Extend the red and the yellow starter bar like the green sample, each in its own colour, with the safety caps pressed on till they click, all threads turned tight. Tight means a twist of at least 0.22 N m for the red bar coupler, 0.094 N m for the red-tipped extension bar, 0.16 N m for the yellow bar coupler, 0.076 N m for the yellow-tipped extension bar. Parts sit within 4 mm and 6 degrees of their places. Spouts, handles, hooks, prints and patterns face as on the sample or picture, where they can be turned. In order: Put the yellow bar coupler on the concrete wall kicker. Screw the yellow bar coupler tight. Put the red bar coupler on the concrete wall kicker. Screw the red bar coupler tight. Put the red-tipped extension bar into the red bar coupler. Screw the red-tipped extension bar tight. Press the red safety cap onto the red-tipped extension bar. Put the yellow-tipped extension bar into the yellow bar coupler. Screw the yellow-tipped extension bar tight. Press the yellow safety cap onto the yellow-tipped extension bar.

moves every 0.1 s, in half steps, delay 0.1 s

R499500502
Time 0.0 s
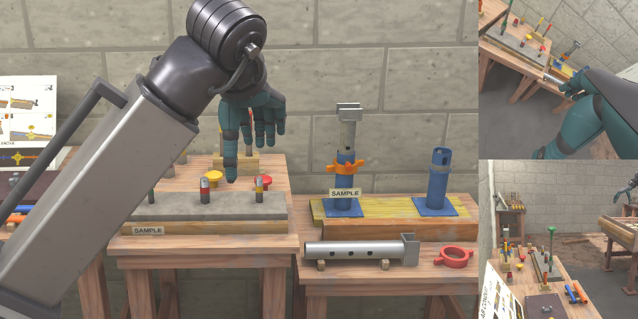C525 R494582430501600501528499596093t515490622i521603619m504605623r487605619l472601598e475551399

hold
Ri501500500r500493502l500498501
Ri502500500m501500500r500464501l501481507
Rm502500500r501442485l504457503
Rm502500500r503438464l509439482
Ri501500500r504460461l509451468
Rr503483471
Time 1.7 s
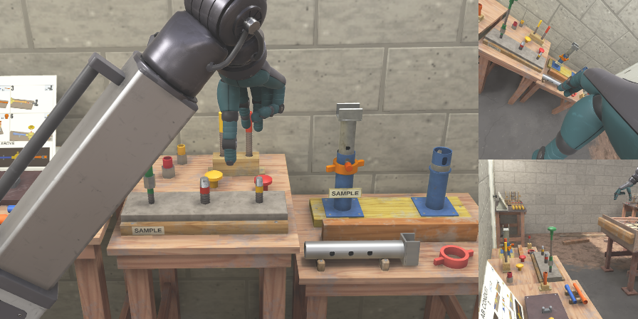C525 R494574430501600501528499596093t515490622i524603619m506605623r491532578l481532571e475543399

R499446502e500446500
R499450502e500450500
R499452504e500452500
R501454504e500454500
R501456503e500456500
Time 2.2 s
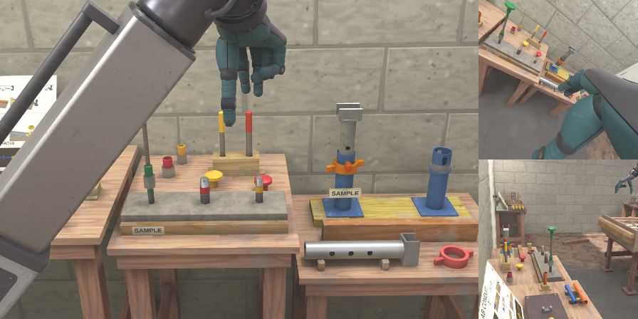C525 R494559430501600501528499596093t515490622i524603619m506605623r491532578l481532571e475527399

R501462503e501462498
R499470502e500470500
R499470504e497468501
R501462504e500462500
R501458503e500458500
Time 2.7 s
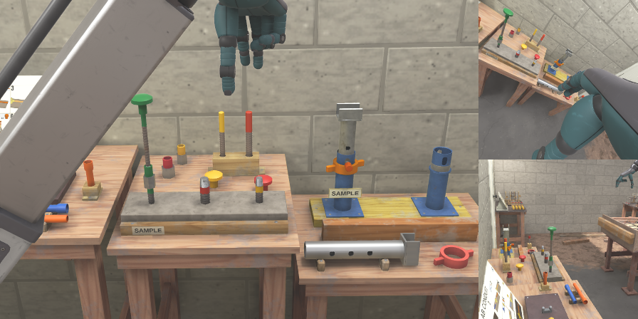C525 R494549430501600501528499596093t515490622i524603619m506605623r491532578l481532571e475517399

R499464502e501464498
R499460502e498460499
R501458503e500458500
R501464503e502464501
R499466504e500466500
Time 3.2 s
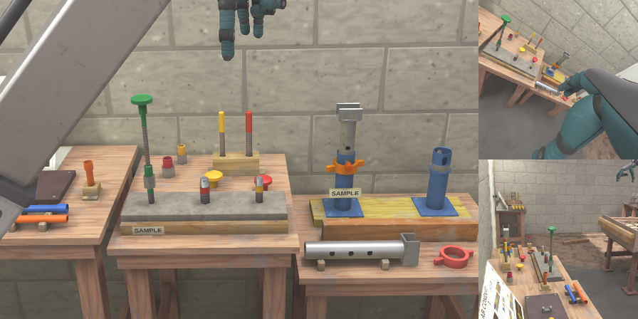C525 R495540430501600501528499596093t515490622i524603619m506605623r491532578l481532571e475509399

R499460504e498460499
R501456504e500456500
R501456503e500456500
R499462502e500462500
R499462502e498460499
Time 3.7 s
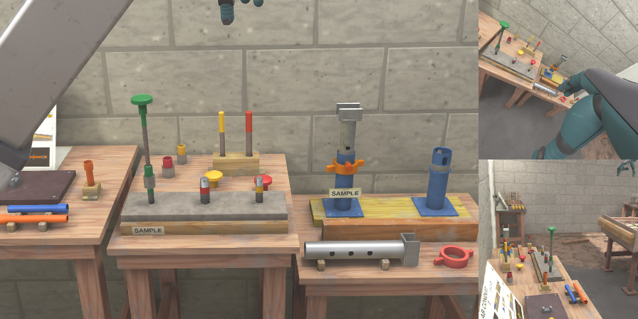C525 R495529430501600501528499596093t515490622i524603619m506605623r491532578l481532571e475498399

R501456504e500456500
R501456504e500454500
R499456502e500456500
R499454502e501454498
R499454502e500454500
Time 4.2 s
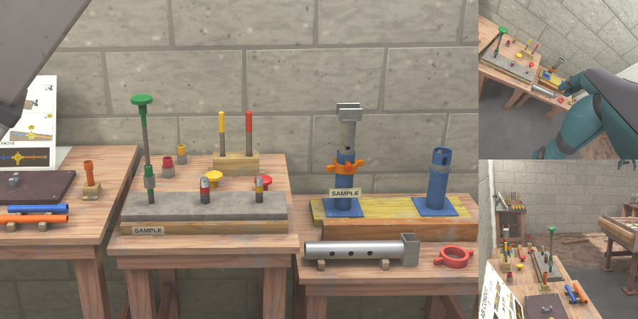C525 R495517430501600501528499596093t515490622i524603619m506605623r491532578l481532571e475484399

R501458504e500458500
R501466504e500464500
R501472504e500472500
R499480502e500480500
R499490502
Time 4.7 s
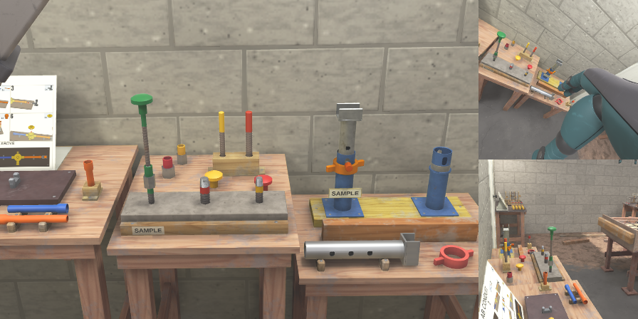C525 R495508430501600501528499596093t515490622i524603619m506605623r491532578l481532571e475477399

hold
hold
hold
hold
R498514512t500502500i500499500m500498500
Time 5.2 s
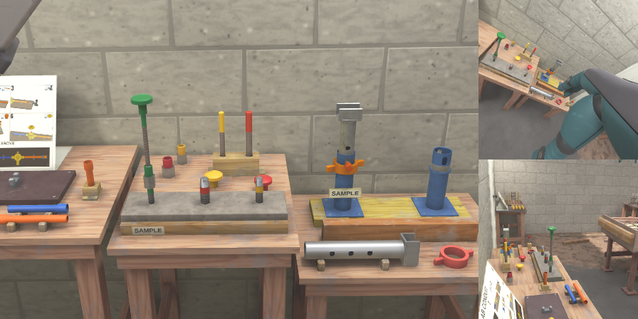C525 R495507430501600501528499596093t515490622i524603619m506605623r491532578l481532571e475475399

R497532522t500505500i500496501m500495500
R493552533502500494500t500509500i500493502m500492500
R493568540506500487500t500510500i500491503m500490500
R489580545513500479500t500511500i500491503m500489500
R488586549517500474500t500511500i500491502m500489500
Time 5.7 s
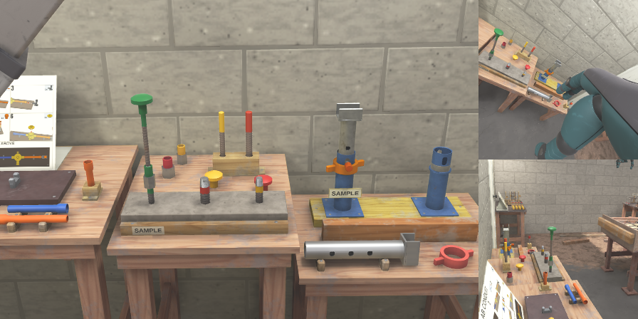C525 R493519437507600504527495596081t515500622i524595622m506596623r491532578l481532571e471486403

R489590549518500472500t500511500i500491501m500489500
R491590552520500473500t500509500i500490501m500489500
R491594552519498475500t500507500i500490500m500488500
R492596554517498481500t500505500i500490500m500495500
R493598557515500486500t500505500m500495500
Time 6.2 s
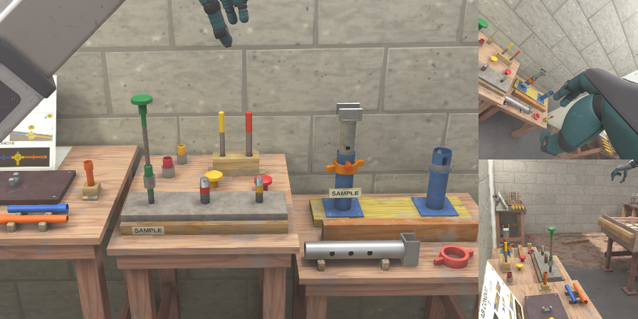C525 R491543451529594520523473593050t515514622i524580623m506578623r491532578l481532571e458516407

R495598558511500493500t500506500i500498500
R496598560505498498500t500498500i500498500m500498500
R499596559502498501500t500507498i499493499m500493498r500499498l501500498
R498588554t500497500i500499500m501500500r500499500l501500500
R500576549502500501500t500501500m500501500
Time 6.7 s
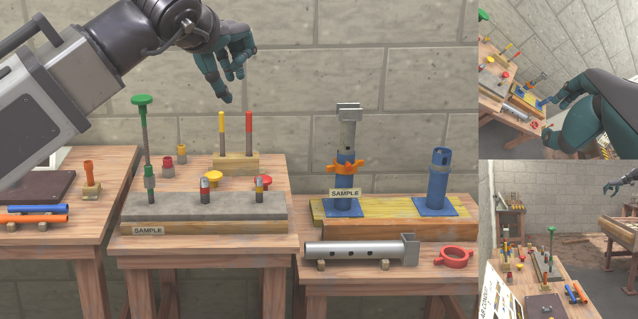C525 R490568465532591526521466592037t515520622i523572623m506572622r491531577l481532570e453542415

R502558539503500499500t500500501m500503501r500500501
R501542528503500497500t500502500
R501522515
R500508506
hold
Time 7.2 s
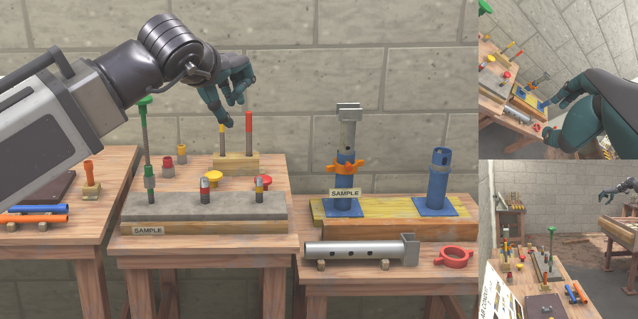C525 R491580473533590528521464591040t515520622i524575623m506575623r491531578l482532571e452554421

hold
hold
hold
R501500504
R502500505
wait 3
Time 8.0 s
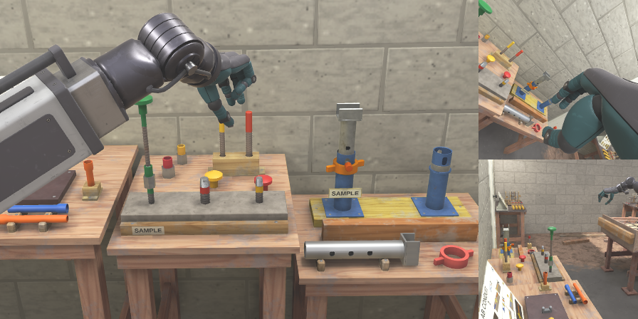C525 R491580473533590528521464591040t515520622i524575623m506575623r491531578l482532571e452554421

B502500501
B508500503
B517500506
B527500510
B536500513
B543501516
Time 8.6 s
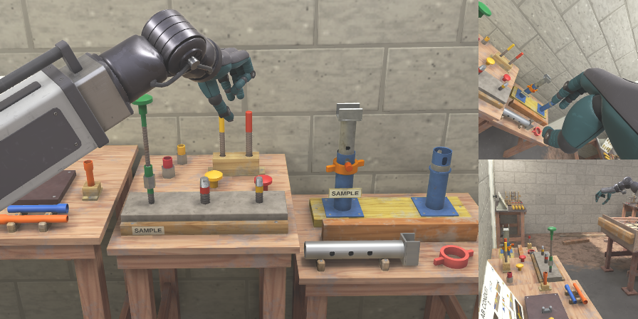C525 R491580481533590529519464591040t515520622i524575623m506575623r491531578l482532571e453554430

B550501519
B556501521
R499500504 B561501523
B564501524
B566501525
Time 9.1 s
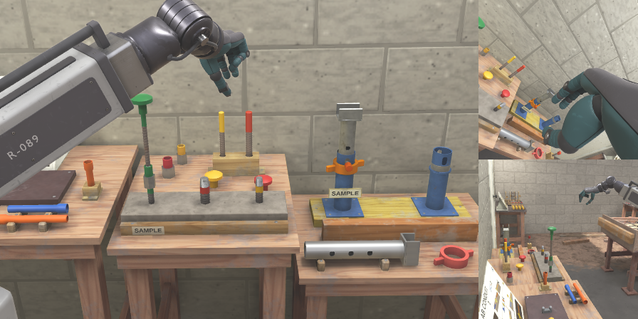C525 R488580521531590531512464593040t515520622i524575623m506575623r491531578l482532571e454554470

B567501525
B567501525
B566501525
B562501523
B558501521
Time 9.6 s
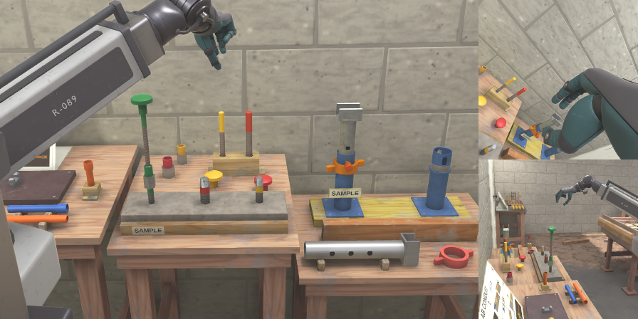C525 R482580561528590533504464593040t515520622i524575623m506575623r491531578l482532571e453554503

B552501519
B545501518
B537501515
B529500511
B521500507
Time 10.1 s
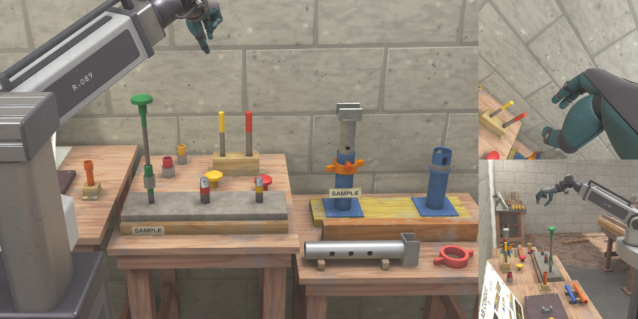C525 R474580594526590535498464593040t515520622i524575623m506575623r491531578l482532571e449554534

B511500504
hold
hold
hold
hold
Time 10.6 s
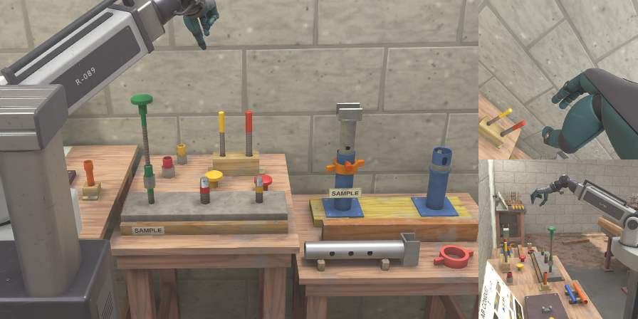C525 R472580601525590536496464593040t515520622i524575623m506575623r491531578l482532571e448554541

hold
R491508514501504503500
R481516525502510505500
R471528541504518506500
R464540551506522508500
